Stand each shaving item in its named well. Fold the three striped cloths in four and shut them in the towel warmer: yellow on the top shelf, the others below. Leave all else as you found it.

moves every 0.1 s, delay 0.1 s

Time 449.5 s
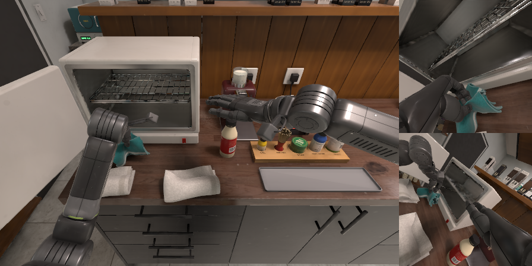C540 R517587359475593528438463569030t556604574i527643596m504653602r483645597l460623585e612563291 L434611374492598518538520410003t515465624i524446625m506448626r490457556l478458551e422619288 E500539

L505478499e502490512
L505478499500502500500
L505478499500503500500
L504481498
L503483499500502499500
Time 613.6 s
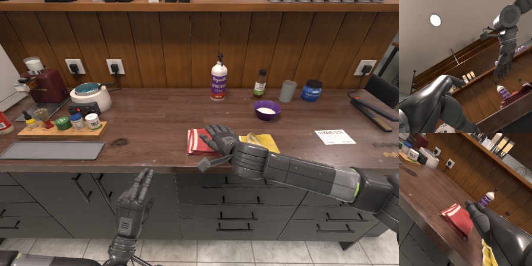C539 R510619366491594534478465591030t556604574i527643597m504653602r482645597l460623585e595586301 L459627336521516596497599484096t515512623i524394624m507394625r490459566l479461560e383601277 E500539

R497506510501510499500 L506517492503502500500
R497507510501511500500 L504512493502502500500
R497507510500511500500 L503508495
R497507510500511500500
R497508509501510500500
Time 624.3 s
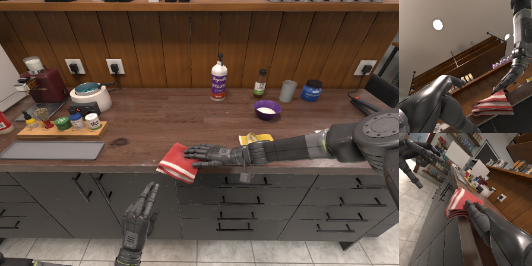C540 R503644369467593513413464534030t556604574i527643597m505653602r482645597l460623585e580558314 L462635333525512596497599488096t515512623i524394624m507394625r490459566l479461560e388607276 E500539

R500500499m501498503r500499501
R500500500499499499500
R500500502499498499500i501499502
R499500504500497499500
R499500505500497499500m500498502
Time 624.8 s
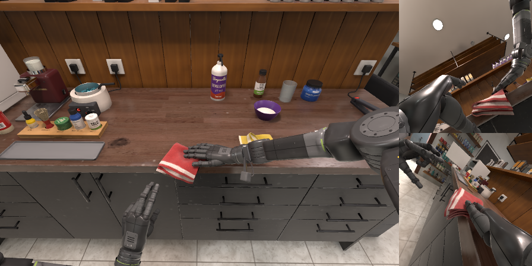C539 R503644370466593512412464532030t556604574i527644597m505654602r482645598l460623585e579558314 L462635333525512596497599488096t515512623i524394624m507394625r490459566l479461560e387607276 E500539

R499501506499496499500i500500499
R500501507499496499500i499501499m499498502
R500501508499496499500i499500500
R500500508500496499500i499499502
R500500508500496499500i499499501m498498502
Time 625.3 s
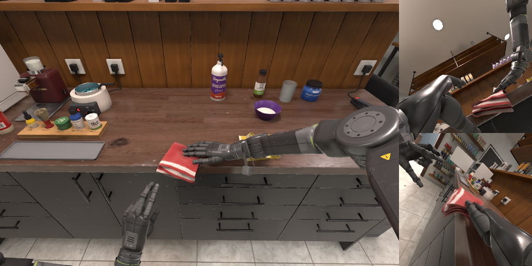C539 R503644374465593510410464526030t556604574i528645596m505654602r482645598l460623585e574558316 L462635333525512596497599488096t515512623i524394624m507394625r490459566l479461560e388607276 E500539

R501501508499496499500i499500500
R500501508499496499500i499501499r500501500
R500501508500496499500
R500501508500496499500i499501498
R501500508500496499500
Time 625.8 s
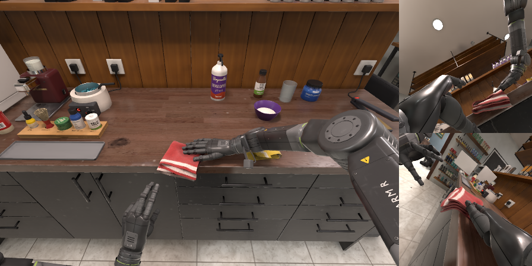C539 R503644378465593507408464519031t556604574i527645596m505654602r482646597l460623585e568561317 L462635333525512596497599488096t515512623i524394624m507394625r490459566l479461560e388607276 E500539

R500501508499496499500r500499500
R500501508499496499500
R500501507500496499500i499501498
R500501505500497499500i500501497m498498502
R500501504500498499500i500501496
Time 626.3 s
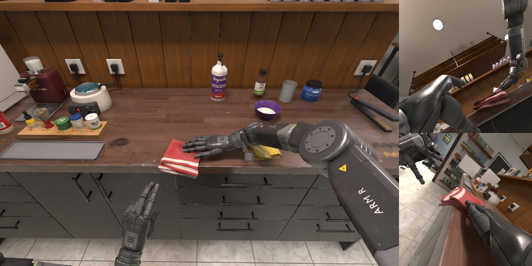C539 R503644382465593504407464511030t556604574i527643597m504653602r482645597l460623585e561567318 L462635333525512596497599488096t515512623i524394624m507394625r490459566l479461560e388607276 E500539

Ri500502495
R501501501i500502495
R501501500499500499500i500500498
Ri500500501m499498503r500500501
Ri500498505
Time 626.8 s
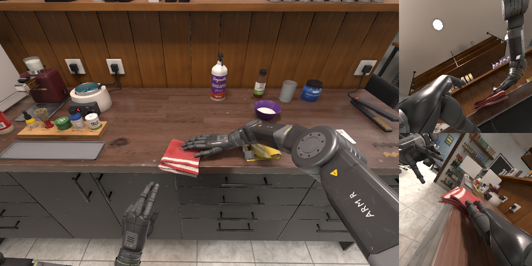C540 R503644383465594503407465510031t556604574i527645592m504654601r482645597l460623585e558571318 L462635333525512596497599488096t515512623i524394624m507394625r490459566l479461560e388607276 E500539

hold
Rm499497503
Ri500498502
Rm499497503 Lt503488502
Rr501499501 Lt504478504
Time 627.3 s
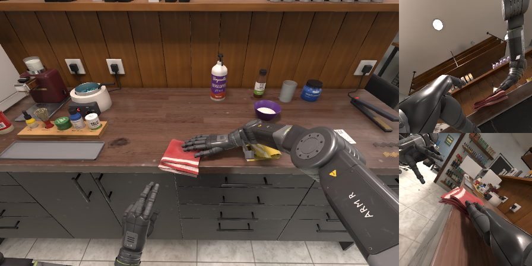C539 R503644383465594503407465510030t556604574i527644596m504654602r482645597l460623585e557571318 L462635333525512596497599488096t515512623i524394624m507394625r490459566l479461560e388607276 E500539

Ri500499502 Lt504469503
Lt503471500
Ri500498502 Lt502478498
Ri500499500
Ri500499500 Lt501495499
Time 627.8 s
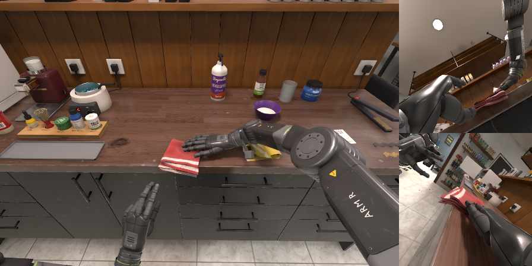C540 R503644383465593503407465510030t556604574i527643597m504653602r482645598l460623585e557571318 L462635333525512596497599488063t520472625i524394624m507394625r490459566l479461560e388607276 E500539

Ri500499501
hold
Ri500498502
Rm500497503
hold
Rr500499500
Ri500499502
L503499502
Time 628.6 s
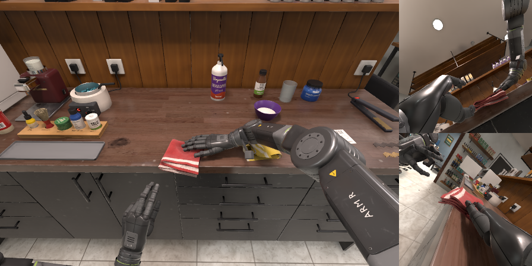C540 R503644383465594503407465510029t556604574i527643596m505653602r482644598l460623585e557571318 L462635333525512596497599488060t521470625i524394624m507394625r490459566l479461560e388607276 E500539

L506500505
Rm499498503 L509501509500499500500
L511501511
R501500499 L513501513500498500500
L513502515
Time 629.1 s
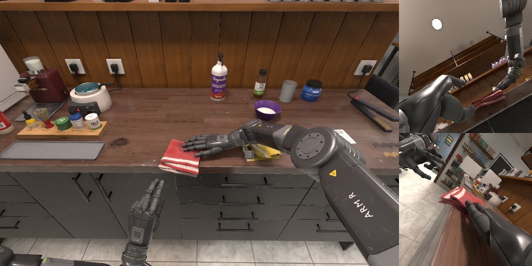C540 R503644383465594503407465510030t556604574i527643597m504653602r482644597l460623585e557571318 L466636337524512596497599488060t521470625i524394624m507394625r490459566l479461560e391608278 E500539

R501501499r500500501 L514503515500498500500
Rm499498502 L514502516
Ri500499501 L515502516500498500500e517504511
R501500499 L514502516
L512501517
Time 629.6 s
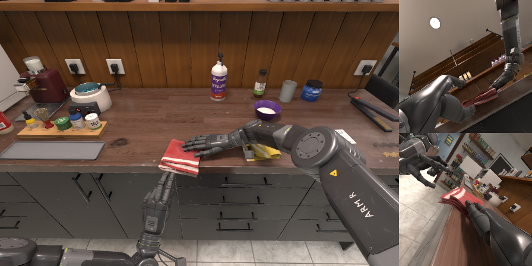C540 R503644383465594503407465510030t556604574i527643597m504653602r482645598l460623585e558571318 L473638345521512597498599488060t521470625i524394624m507394625r490459566l479461560e398611282 E500539

R501501499m499498502 L509500518500499500500
Rr500500499 L507499519
L507499520
R501500499 L506498520
L506497519
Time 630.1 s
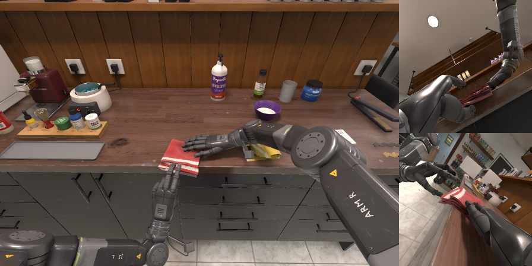C540 R503644383465594503407465510030t556604574i527643597m504653602r482645597l460623585e557571318 L477638355520512597498599489060t521470625i524394624m507394625r490459566l479461560e405612286 E500539

Rr500500501 L505494515
L503491510
L502491505
L501493503
Rm500498502 L501495501
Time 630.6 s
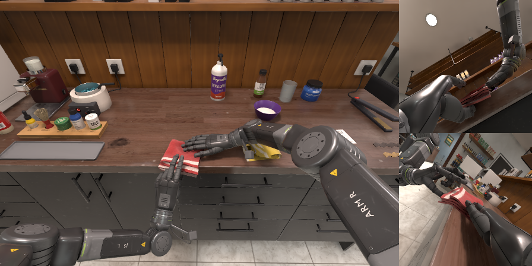C540 R503644383465594503407465510030t556604574i527643597m504653602r482645597l460623585e558570317 L478635361520512597498599488060t521470625i524394624m507394625r490459566l479461560e407611289 E500539

hold
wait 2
R501501498
R500501496
R500501494
R499500491i500499501 L500499499
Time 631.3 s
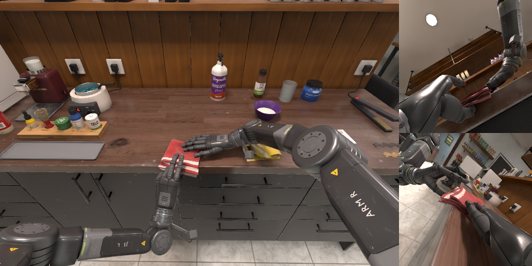C540 R503644383465594503407465510030t556604574i527643597m504653602r482645597l460623585e558570317 L478635362520512597498599488060t521470625i524394624m507394625r490459566l479461560e407611289 E500539

R498500489
R498500489
R498501489
R498500489r501499500
R498500490
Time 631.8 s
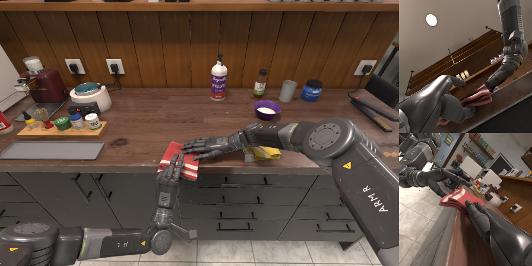C540 R502644379465594503407465511030t556604574i526643597m504653602r482645597l460623585e562565318 L478635362520512597498599488060t521470625i524394624m507394625r490459566l479461560e407611289 E500539

R499500491
R499500493
R499500494i501499501r501500501
Rm501498503r501500502
hold
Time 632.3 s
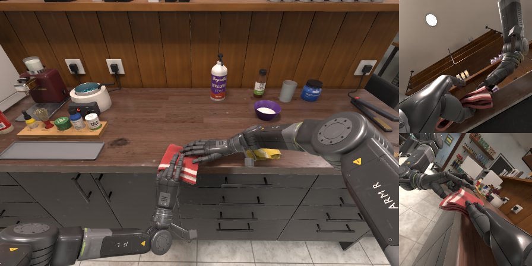C540 R501644375465594503407465510030t556604574i526643597m504653602r482645597l460623585e565562317 L478635362520512597498599488060t521470625i524394624m507394625r490459566l479461560e407611289 E500539

hold
Rr500501499
Rr500501498 Lt494501500i500503501m500503500
Lt494499500i500505501m500505500
Rr500501498 Lm500505500
